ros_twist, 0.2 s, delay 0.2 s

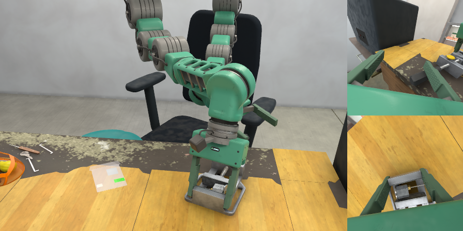R 658 -571 23, 13 -34 -93, -94 -34 0, 72. L 584 -293 58, 98 -12 -14, -14 -98 -17, 104. Base. Camera 1013 -986 496, -67 59 -45, 66 75 0

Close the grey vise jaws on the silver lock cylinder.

right_twist: {linear: {x: 0.000, y: 0.000, z: 0.000}, angular: {x: 0.00, y: 0.00, z: 0.00}}
right_gripper: {position: 0.061}
left_twist: {linear: {x: 0.223, y: 0.088, z: -0.065}, angular: {x: 0.00, y: 0.00, z: 0.00}}
left_gripper: {position: 0.104}
cmd_vel: {linear: {x: 0.000, y: 0.000}, angular: {z: 0.00}}
